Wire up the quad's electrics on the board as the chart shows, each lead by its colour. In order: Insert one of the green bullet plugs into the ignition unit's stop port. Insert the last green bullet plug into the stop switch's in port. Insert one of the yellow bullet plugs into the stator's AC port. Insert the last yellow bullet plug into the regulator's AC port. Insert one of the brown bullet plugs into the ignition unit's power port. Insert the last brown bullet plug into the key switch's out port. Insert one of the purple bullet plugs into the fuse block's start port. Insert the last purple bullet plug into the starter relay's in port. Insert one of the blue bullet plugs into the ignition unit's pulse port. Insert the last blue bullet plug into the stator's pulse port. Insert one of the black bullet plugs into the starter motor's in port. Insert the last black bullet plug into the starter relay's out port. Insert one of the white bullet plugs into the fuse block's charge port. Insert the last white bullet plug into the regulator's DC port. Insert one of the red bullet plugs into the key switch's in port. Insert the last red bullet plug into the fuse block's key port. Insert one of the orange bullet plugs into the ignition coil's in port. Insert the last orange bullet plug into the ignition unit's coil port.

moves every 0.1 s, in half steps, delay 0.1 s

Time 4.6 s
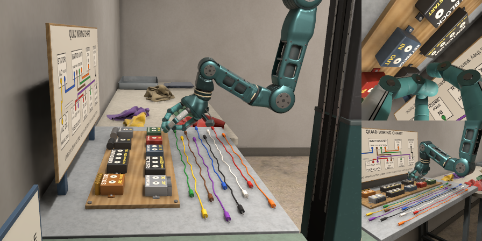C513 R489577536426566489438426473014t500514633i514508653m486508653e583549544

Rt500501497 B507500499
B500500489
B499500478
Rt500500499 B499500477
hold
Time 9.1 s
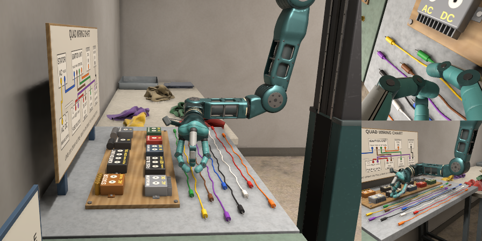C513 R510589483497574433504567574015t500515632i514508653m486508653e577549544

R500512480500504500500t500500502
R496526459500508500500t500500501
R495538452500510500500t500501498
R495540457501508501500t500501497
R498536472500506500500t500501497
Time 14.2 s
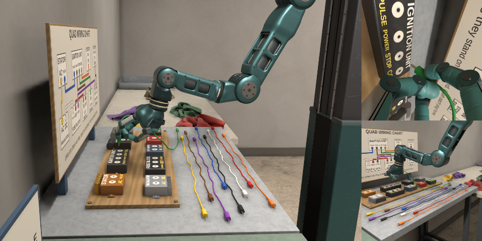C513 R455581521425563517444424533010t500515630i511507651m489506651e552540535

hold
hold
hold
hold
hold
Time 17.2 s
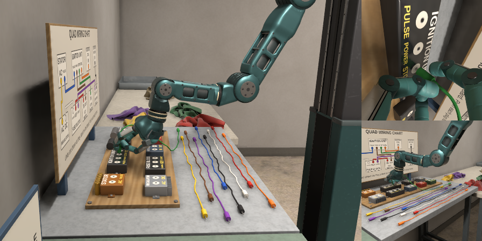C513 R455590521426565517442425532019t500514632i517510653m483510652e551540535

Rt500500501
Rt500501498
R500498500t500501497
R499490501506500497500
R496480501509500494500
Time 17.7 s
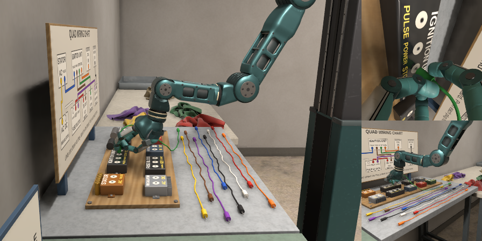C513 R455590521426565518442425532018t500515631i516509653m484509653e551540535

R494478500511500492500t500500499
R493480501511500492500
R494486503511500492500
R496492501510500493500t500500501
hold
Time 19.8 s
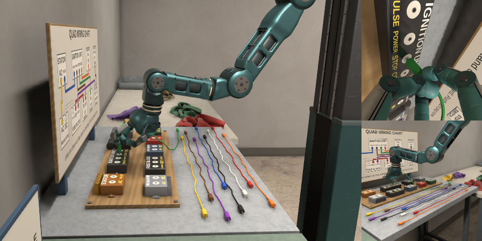C513 R453585522431568525436427523005t500514631i508504650m492505650e545536531

R499502501
R496508501
R496514501
R500520500
R501526501
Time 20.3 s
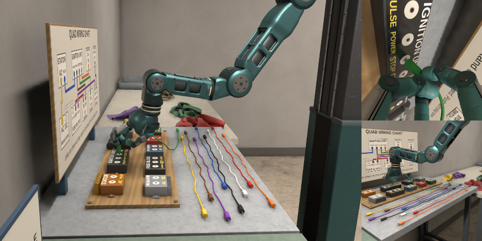C513 R452585522431568525437426524005t500515630i508505650m492505650e544535531

R504532501
R504536501
R504540501
R501532501
R506526500
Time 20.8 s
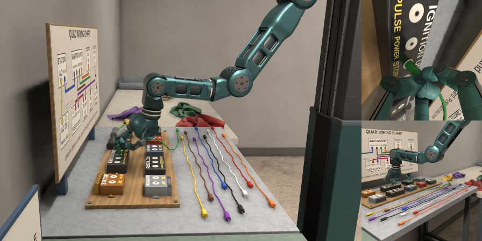C513 R452588522430566525438425524005t500515630i507504649m492504649e544535531

R506510500
R504494499
R504494499
R504494499
hold
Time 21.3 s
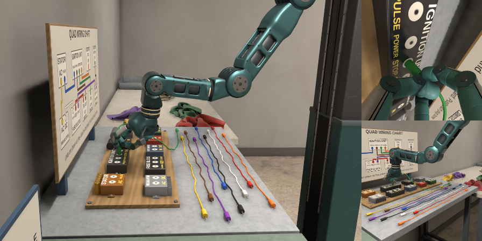C513 R452587522431568525436427524004t500515630i507504649m493504649e544535531

hold
hold
Rt500499502i498499497m501499498
Ri510506499m489506500
Rt500499503m490506499
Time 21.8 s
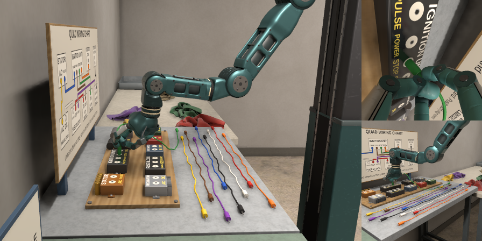C513 R452587522431568525436427523005t500515630i508505650m493504649e544535531

Ri510506499m490506499
Rt500499502i503502502m497502502
Ri498499503m501499504
Rt500500498i496498503m504498503
Ri497498502m504498502
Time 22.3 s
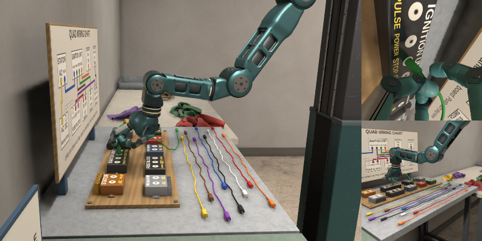C513 R453586522431568525436427523020t500514633i517510650m482510650e544535531

Rt500500498i498499501
hold
hold
hold
hold
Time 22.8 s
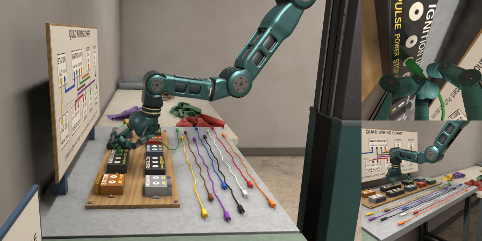C513 R453587522431568525436427523014t500514630i514508652m486508652e544535531

hold
hold
Rt500500501
R503496500
R518482493t500500501
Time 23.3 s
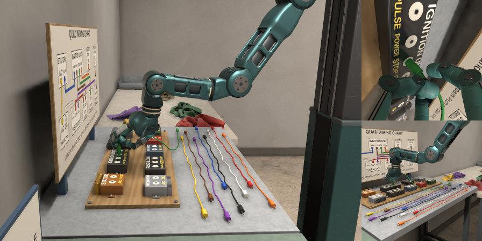C513 R453587522431568525436427524014t500514631i514508652m486508652e544535531

R538462485501500501500t500500501
R561440480506498509500t500500502
R575426483511496514500
R573428504521490519500
R559438535532482519500t500501498
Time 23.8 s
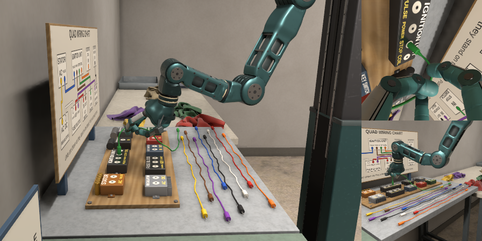C513 R466573518426562527441421518014t500514633i514508652m486508652e555541531

R526464573541472511500t500501497
R498484599545468498500
R485496617545468489500
R487498621547468485500
R492498622547470485500
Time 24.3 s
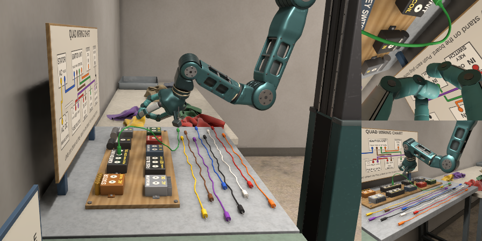C513 R469566541418551526443422474015t500515630i514508652m486508652e566546538

R500500620547470485500
R508504615548472487500
R514506609550474488500t500499501
R522508601550476485500
R527508594550476482500
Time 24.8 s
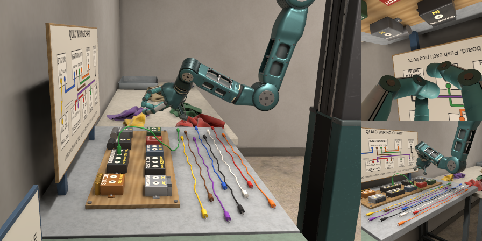C513 R471566571418550526448450431015t500515631i514508652m486508652e571548545

R530506585547476477500t500500501
R531506578543480470500t500500501
R530510571540482464500t500500502
R529516564537484461500t500499502
R529522558536484460500t500500501
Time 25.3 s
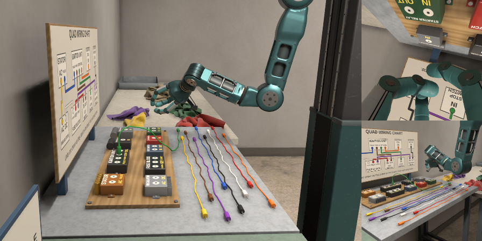C513 R479569592426560531457494410014t500514633i514508652m486508652e577549548

R530528554535486458500t500501497
R532530550532488455500
R532530547532488452500
R533528546530488454500t500500499
R533526546530488454500
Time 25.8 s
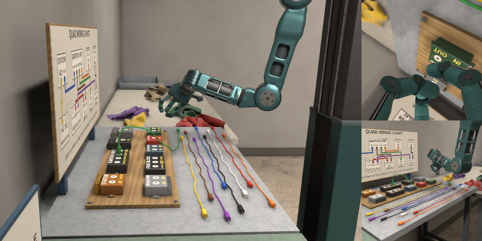C513 R488577606449574543475535410015t500515631i514508652m486508652e576549549

R535522544530488454500
R535522542530488454500
R532522539528488457500
R531526534525490459500t500500501
R526536527520492466500
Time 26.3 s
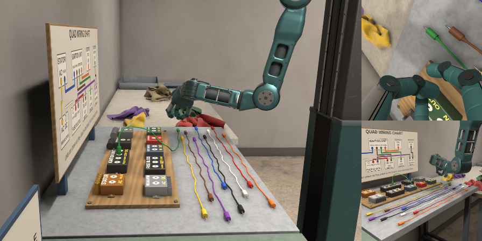C513 R497583618475577559505562422015t500515630i514508652m486508652e576549550

R519542520515494475500t500499501
R510528510507496487500t500499501
R503510503t500499501
R501502499500500500500t500500502
Rt500500502
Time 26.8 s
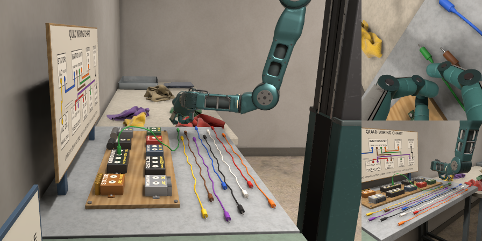C513 R501589621484574565517567428014t500514632i514508652m486508652e575549551

R500502506497502500500t500500501
R498512524491504506500t500501497
R498524544484508510500
R498532549481508512500
R498536544484506510500t500500499
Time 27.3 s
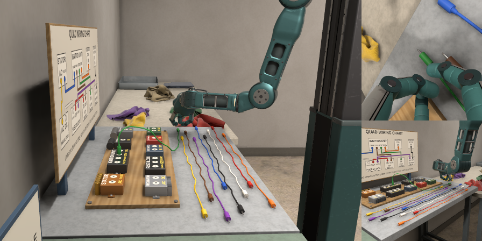C513 R501593627484578560512562423015t500515631i514508652m486508652e573548553

R500532528491504506500
R500526514
R499518504
R500514500
R501508499501500499500t500500501
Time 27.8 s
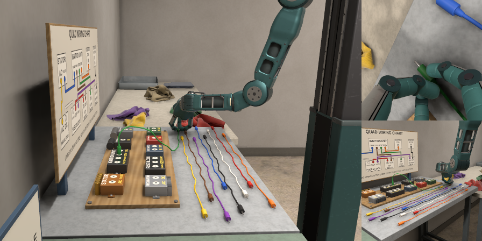C513 R500600632482581556508558419015t500515630i514508652m486508652e569547557

R504504499504498496500
R506504497509496494500t500499501i501501501
R506504497513496493500t500499501i502501502
R503504497516496490500t500499502i503501503
R503504497516494490500
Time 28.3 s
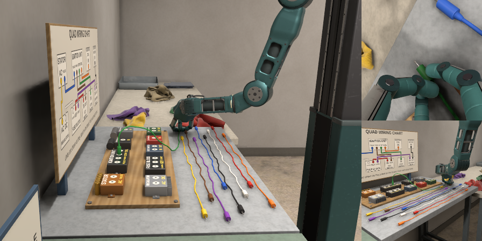C513 R501601632484577561512563423014t500514632i514508653m486508652e569547556

R500504497t500500502i503502502
R500506500t500500501i503502500m500500501
R500506500t500501498i503502499
Rt500501497i503502498
Rm501500500
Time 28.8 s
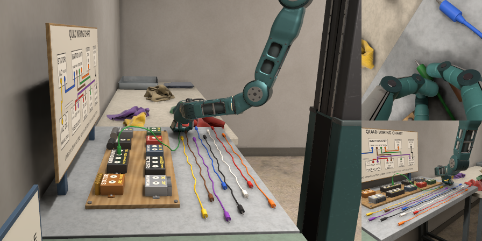C513 R501601632485574565516567428014t500514632i514508652m486508653e569547556

Rt500500498i501501499
Rt500500499i500500501m499501500
Ri487493498m512493495
Ri483490491m518490488
Ri486492492m516491489
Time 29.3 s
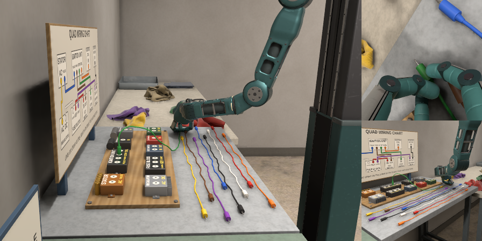C513 R501601632485574565516567427011t500515630i513507652m489506652e569547556

Rt500500501i487493492
Ri487494492m514493491
Ri487494492
Rt500499501i487494492
Rt500499502i487494493
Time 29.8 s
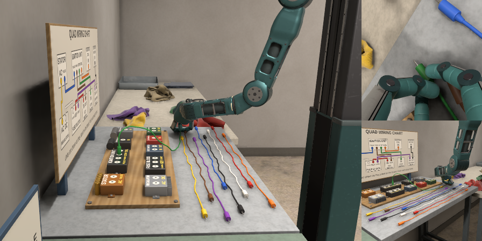C513 R501601632485574565516567427011t500515631i513507651m490506651e569547556

Ri487494493
hold
hold
hold
R500478494
R500452486499502501500
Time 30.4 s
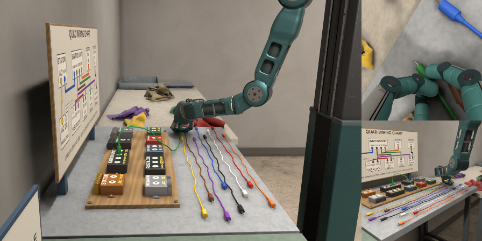C513 R501601632485574565516567427010t500514633i513507651m490506651e569547556

R496424470496506507500
R494408456490512515500
R488400445481520524500
R483404439474526531500
R477418439468526533500
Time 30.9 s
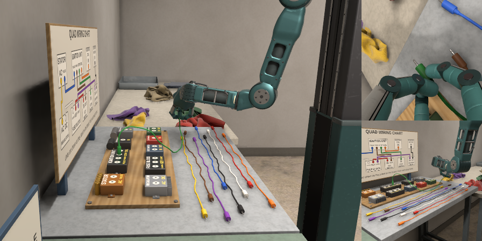C513 R500582623483578561503562422010t500514633i513507651m490506651e573548552

R475432443466524533500
R474444447463522533500
R474456447461522532500
R472468451460520530500
R471476453459518529500
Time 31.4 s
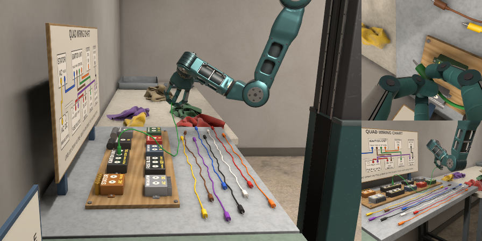C513 R494566608468586540471531410010t500514633i513507651m490506651e566546552

R472484454454516528500
R475488457454514528500
R478492460454514525500
R478494460453514523500
R481496460452512522500
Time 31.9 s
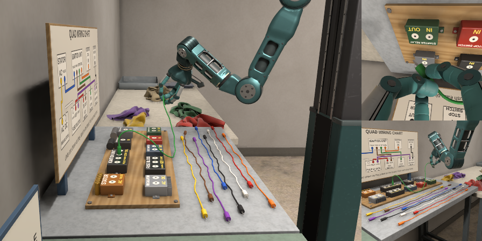C513 R486562595450586511456486412010t500514633i513507651m490506651e561544555

R484498460450510520500
R486500463450510520500
R489502463449512519500
R492504460450512518500
R494510459450512515500
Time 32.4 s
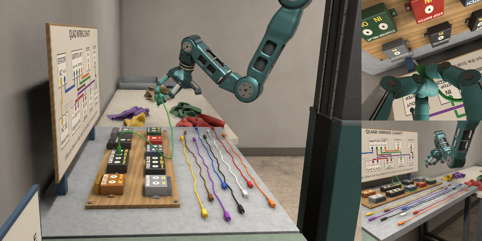C513 R482561585436575485454446430010t500514633i513507651m490506651e562544559

R495534457453512509500
R495562460460510502500
R495582472477508497500
R496584487494504491500
R497572494503502489500
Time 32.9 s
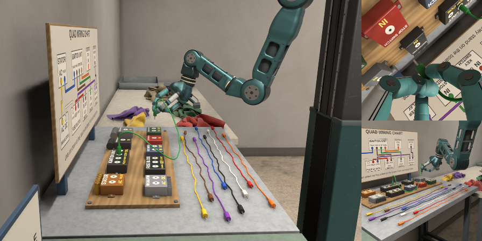C513 R480572574428560465452420463010t500514633i513507651m490506651e568546558

R497552497504502490500
R499528499
R500510500503500497500
hold
hold
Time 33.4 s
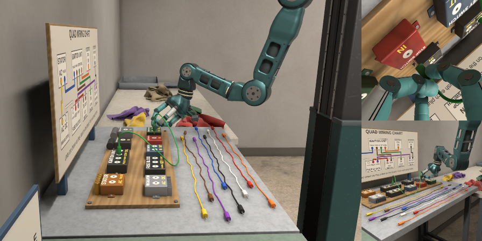C513 R479584573431565467447424462010t500514633i513507651m490506651e568547557

R500506500
R501512501499500501500
R501516501
R501512501
R500510500
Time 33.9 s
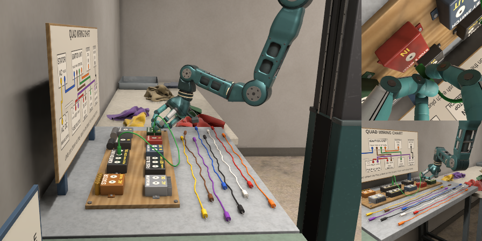C513 R479586573431564467447424462010t500514633i513507651m490506651e568547557

R500508500
R500510500
R500510500
R501512499
R501514499
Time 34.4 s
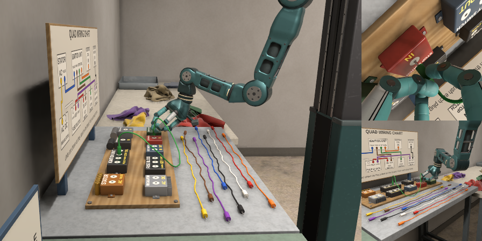C513 R479588573431564467447424462010t500514633i513507651m490506651e569547557

hold
hold
hold
R500512500
R500514500
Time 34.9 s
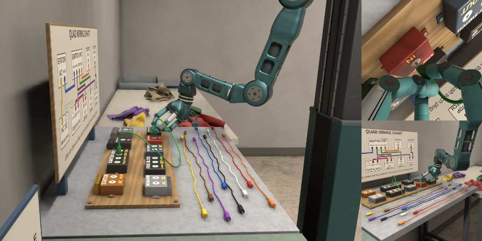C513 R479589573430564467448424462010t500514633i513508651m490506650e569547557

hold
hold
Rt500501497i504502500m496502499
Ri507504500m490506499
R499508499i509505499m490506498
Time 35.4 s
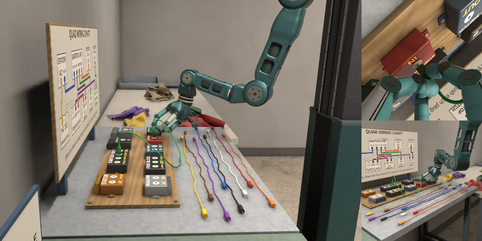C513 R480590573431564467448424462011t500514632i514508651m490506650e569547557

Ri505503500m491505500
Ri499499501m499501502
Ri496497501m503498503
Rt500500501i495497501m504497503
hold
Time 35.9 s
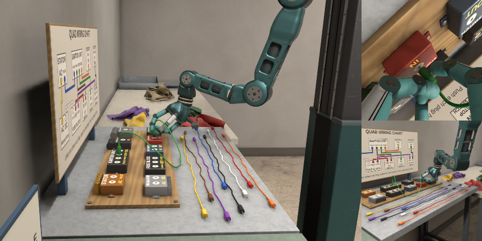C513 R479591573431564467447424462022t500515630i519511652m481511651e569547556

hold
Rt500499501
Rt500499502
hold
R500498500t500499502
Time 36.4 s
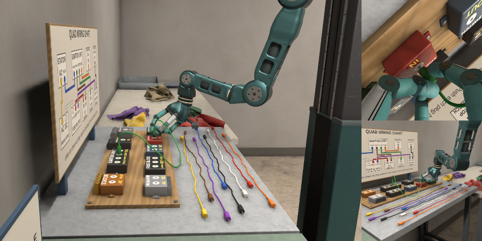C513 R479591573431564467447424462017t500514632i516509652m484509652e569547556

R499488499497500497500
R499478499496500493500t500501497
R496474499494500491500
R494478497494500491500
R496484496496500493500
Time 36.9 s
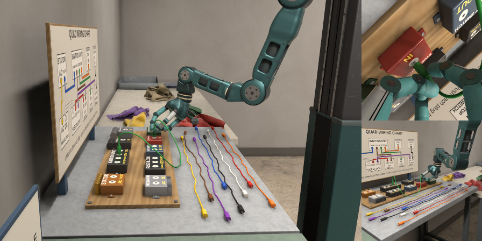C513 R479587573433566466444425464017t500515631i516509652m484509652e567546558

R496492496496500493500
R497496497
hold
hold
hold
Rt500500501i490494499m509495500
